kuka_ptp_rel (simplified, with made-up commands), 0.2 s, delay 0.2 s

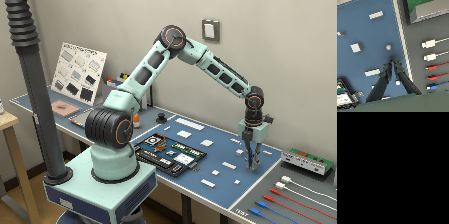R joints 0 59 -47 96 54 50 -59, 475 -282 815, 0 -1 -100, -18 -98 1, 8. Torso joints 362. Base. Camera -665 -659 1655, 75 49 -45, 52 -85 -6

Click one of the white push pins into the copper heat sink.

PTP_REL {A1 -4.91, A2 -3.29, A3 -2.26, A4 4.11, A5 -0.69, A6 0.27, A7 1.50}
GRIP(0.0)
